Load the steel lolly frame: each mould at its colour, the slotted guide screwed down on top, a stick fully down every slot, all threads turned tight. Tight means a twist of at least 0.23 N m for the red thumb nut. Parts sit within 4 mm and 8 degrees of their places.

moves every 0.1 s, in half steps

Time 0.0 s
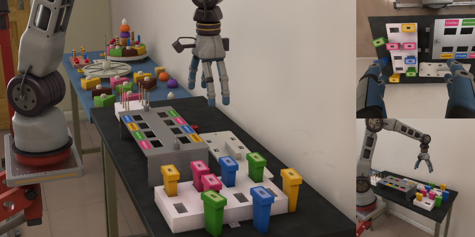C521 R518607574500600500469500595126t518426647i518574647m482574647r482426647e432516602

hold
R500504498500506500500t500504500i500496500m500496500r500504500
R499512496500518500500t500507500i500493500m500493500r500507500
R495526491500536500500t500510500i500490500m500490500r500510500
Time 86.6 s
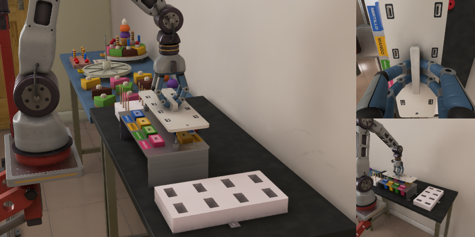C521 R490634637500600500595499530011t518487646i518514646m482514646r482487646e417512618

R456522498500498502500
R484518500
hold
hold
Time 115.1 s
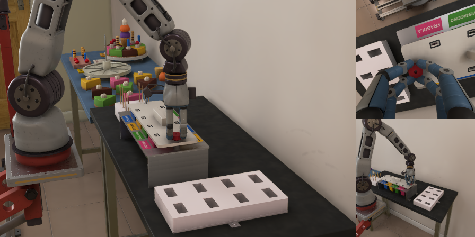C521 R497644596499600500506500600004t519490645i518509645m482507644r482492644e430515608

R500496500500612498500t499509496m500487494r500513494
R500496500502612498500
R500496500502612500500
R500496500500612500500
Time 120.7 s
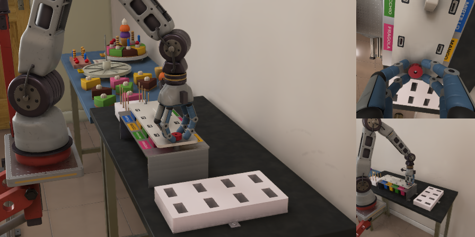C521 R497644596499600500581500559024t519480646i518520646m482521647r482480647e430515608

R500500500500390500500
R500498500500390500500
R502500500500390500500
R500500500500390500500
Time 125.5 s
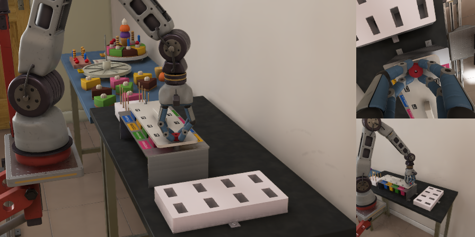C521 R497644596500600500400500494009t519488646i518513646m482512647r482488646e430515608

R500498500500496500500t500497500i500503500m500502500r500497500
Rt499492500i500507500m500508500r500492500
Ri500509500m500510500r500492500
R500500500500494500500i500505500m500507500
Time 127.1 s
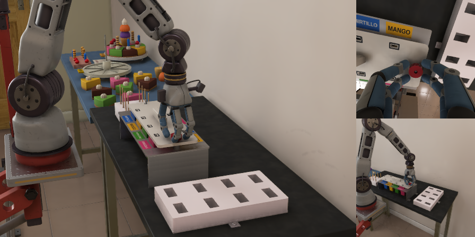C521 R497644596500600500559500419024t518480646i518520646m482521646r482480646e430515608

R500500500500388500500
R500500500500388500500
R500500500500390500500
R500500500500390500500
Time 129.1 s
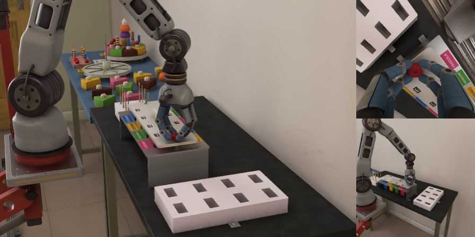C521 R497644596500600500407500535012t518486646i518514646m482513647r482486646e430515608

Rt500501500i500497499m500497499r500503499
Rt500505498i500491497m500491497r500509497
R500500500500508500500t500509496i500486494m500486494r500513494
R500500500500544500500m500486494r500513495
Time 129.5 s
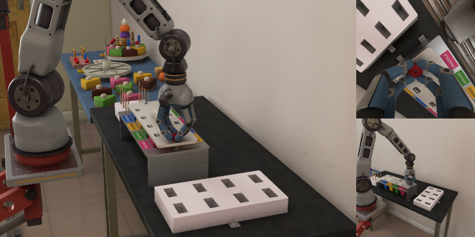C521 R497644596500600500408500539004t518489645i518510645m482509645r482491645e430515608

R500500500500584500500t500508497
R500498500500608500500
R500498500500612500500t500508497i500488495m500488495r500511495
R500498500500612500500t500508497i500487494m500487494r500513494
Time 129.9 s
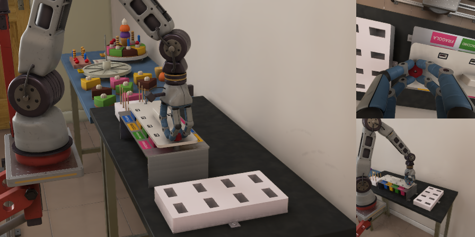C521 R497644596499600500458500591002t519491645i518509645m482508645r482491645e430515608

R500498500500612500500t500509497i500486494m500486494
R500498500500612500500t500507497i500488495m500488495r500512495
R500498500500612500500i500489496m500490496r500511496
R500498500500612500500t499504498i500492497m500492497r500508497
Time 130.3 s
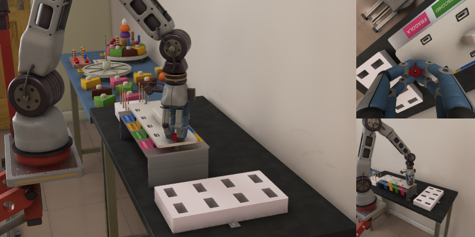C521 R497644596499600500535500594001t519492645i518508645m482508645r482491645e430515608

R500498500500612500500t499503499i500494498m500495498r500506498
R500500500500612498500t499501500i500496499m500497499r500504499
R500500500500612498500i500497499m500498499r500503499
R500500500500612500500t500501500i500498499m500499499r500502499
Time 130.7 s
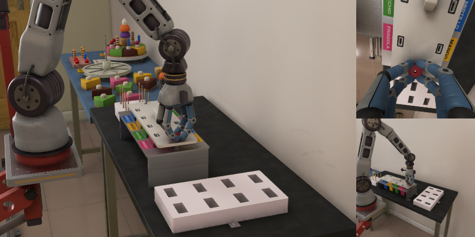C521 R497644596500600500591500541003t519490646i518509646m482509646r482490646e430515608

R500500500502612500500t500501500i500499500r500502500
R500500500500612500500t499500500m500499500r500501500
R500500500500612500500i500499500m500499500
R500500500500612500500i500500499m500499500
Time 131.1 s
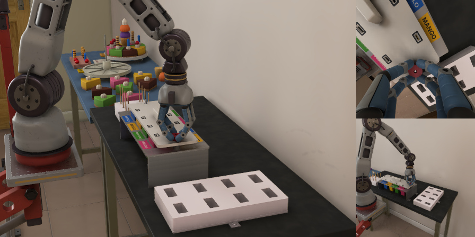C521 R497644596500600500594500465004t518489646i518509646m482510646r482491646e430515608

R500500500500612498500m500499500r500499500
R500500500500612498500t500501500m500498500r500499500
R500500502500612500500i500501501
R500500502500614500500r500498501
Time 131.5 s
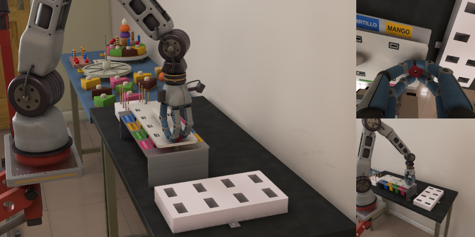C521 R497644596500600500542500409004t518489647i518509645m482511647r482492645e430515608

R500500500500478500500
Rm500497499
hold
Rt500499500m500501499
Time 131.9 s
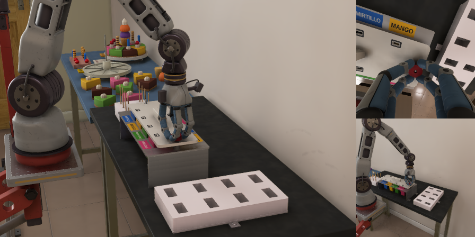C521 R497644596500600500559500419004t519491646i518511647m482508646r482489647e430515608

hold
R500500500500502500500
R500500500500512500500
R500500500500524500500
R500500500500528500500
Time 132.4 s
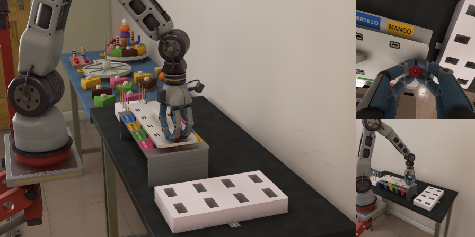C521 R497644596500600500552500414005t519490646i518511647m482509646r482489647e430515608

R500500500500530500500
R500500500500530500500
R500500500500530500500
R500500500500530500500t500501500m500497500r500501500
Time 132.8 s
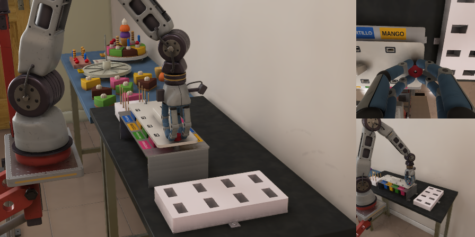C521 R497644596500600500533500406004t519489647i518509646m482511646r482491646e430515608

R500500500500530500500r500499500
R500500500500530500500
R500498500500530500500
R500500500500492500500
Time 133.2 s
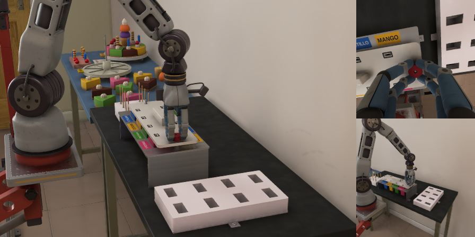C521 R497644596500600500515500401004t519489647i518508646m482510647r482492646e430515608

hold
hold
hold
hold
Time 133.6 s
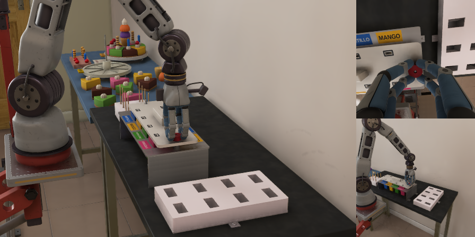C521 R497644596500600500523500403004t519489647i518509646m482509647r482490646e430515608

R500500500500496500500m500499500
R500500500500490500500i500501500m500499500
R500500500500484500500t500499500m500501500
R500500500500478500500r500499500
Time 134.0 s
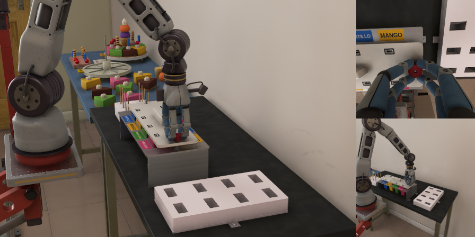C521 R497644596500600500531500405005t519489647i518510646m482509647r482490646e430515608

R500500500500476500500t500498500i500501500m500502500r500499500
R500500500500476500500t500498500i500501500m500503500r500498500
R500500500500478500500t500494500i500504500m500507500r500496500
R500500500500480500500t499490500i500509500m500512500r500491500
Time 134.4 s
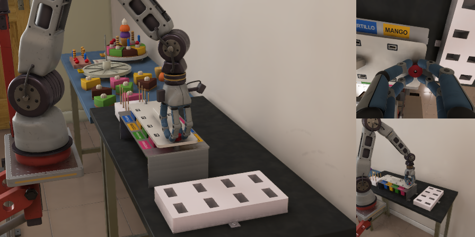C521 R497644596500600500547500412012t519485647i518513647m482513646r482487646e430515608

R500500500500488500500t499487500i500513499m500516500r500488500
Rt499493500i500510500m500511500r500492500
Rt500498500i500505500m500504500
Rt500502500m500499500
R500498502i500499500
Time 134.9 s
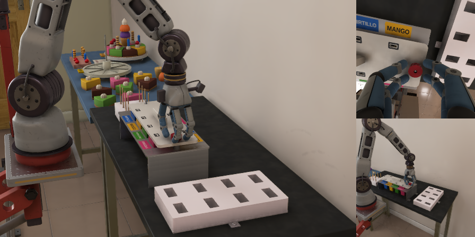C521 R497644596500600500550500413031t518477647i518523646m482524646r482478646e430515608

R499488506
R500474518
R498468546
R493470578t500499500
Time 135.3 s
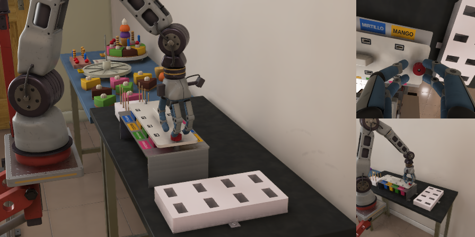C521 R497640600500600500550500413029t518478647i518523646m482523646r482478646e426514610

R490480602
R491490612
R490498616502502500500
R490500616
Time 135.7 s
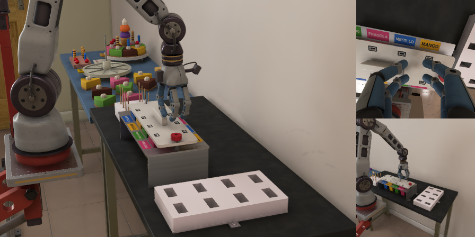C521 R495637622500600500549499413030t518477647i518522646m482523646r482477646e422513616

R490500618i500501500
R490500618
R490500616502502500500
R492500616
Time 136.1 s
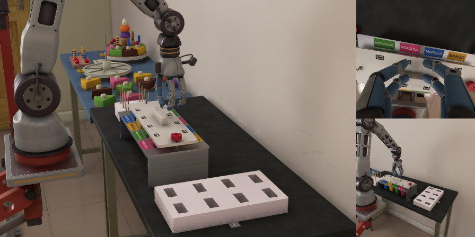C521 R493637646500600500549499413031t518477647i518523646m482523646r482477646e423513622

R492500618
R490500618
R490500616
R492502616502502500500
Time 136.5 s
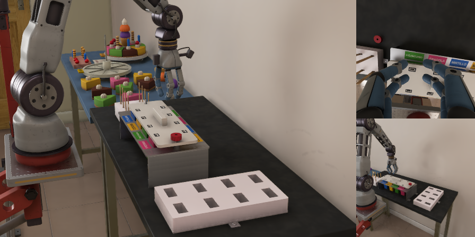C521 R491637670500600500548499412031t518477647i518523646m482523646r482477646e427515631

R492504616
R490510616
R491526612
R492544604500502502500
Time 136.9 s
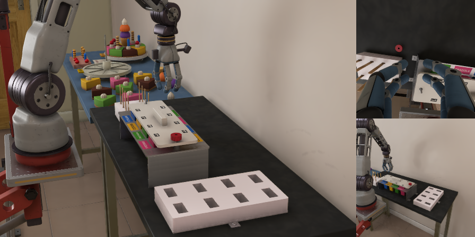C521 R489639694500600500547500412031t518477647i518523646m482523646r482477646e431520643

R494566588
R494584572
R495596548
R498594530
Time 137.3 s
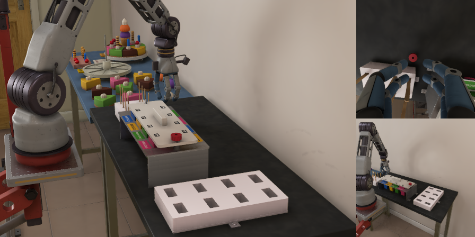C521 R487656709499600499547499412031t518477647i518523646m482523646r482477646e440529658

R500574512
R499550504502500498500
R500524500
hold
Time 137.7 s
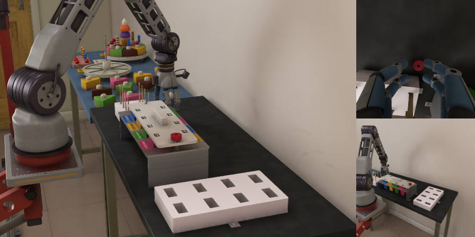C521 R487667710500600500546500411031t518477647i518523646m482523646r482477646e444534663

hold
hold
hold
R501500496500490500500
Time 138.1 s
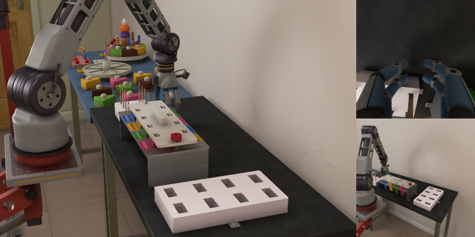C521 R487667711500600500547500411031t518477647i518523646m482523646r482477646e444534663

R503500492500480500500
R506500485500464500500
R509500479500448500500
R512500471500432500500
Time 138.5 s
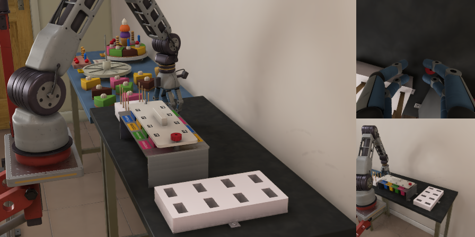C521 R488667708500600500566500425031t518477647i518523646m482523646r482477646e444534662

R512500469500426500500
R512500471500428500500
R509500475498438500500
R509500481498454500500
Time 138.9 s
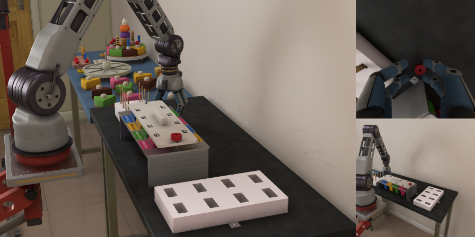C521 R491667702500600500594500465031t518477647i518523646m482523646r482477646e446533659

R506500487500470500500
R503500494500484500500
hold
hold
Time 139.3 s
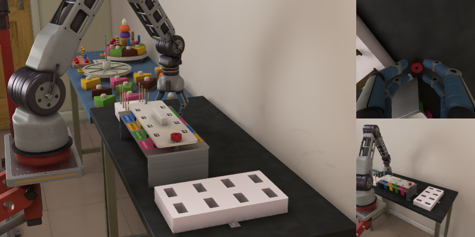C521 R492667700500600500598500479031t518477647i518523646m482523646r482477646e446532658

hold
R501506496t500502500i500499500m500499500r500501500
R503516492i500497500m500498500r500503500
R504528488t500506498i500492498m500492498r500508498
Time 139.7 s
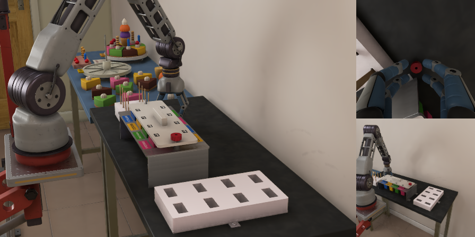C521 R492669699500600500598500479028t518478647i518522646m482522646r482479646e447533658

R501534490t500501500i500498500m500499500r500501500
R501532494
R500524498
R500514498
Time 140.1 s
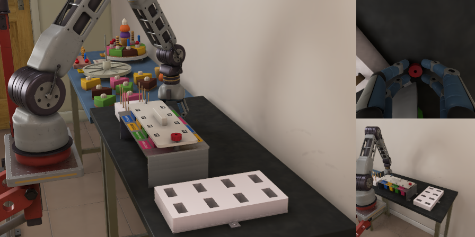C521 R492675698500600500598500479025t518479646i518520646m482520646r482480646e450536660

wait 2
Rt500501500i500499500m500499500r500501500
Rt500505500i500496500m500496500r500504500
Ri500492500m500492500r500508500
Rt500505500i500496500m500491500r500504500
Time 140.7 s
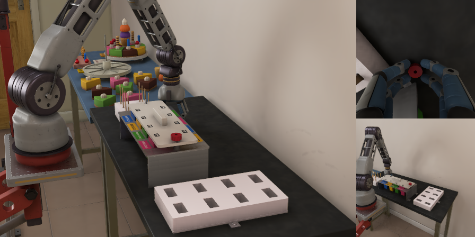C521 R492675698500600500598500479018t518483647i518517646m482518646r482483646e450536660

Rt500505500i500496500m500496500r500504500
Rt500505500i500496500m500496500r500504500
Rt500502499i500496499m500497499r500504499
Rt500506497i500489496m500490496r500510496
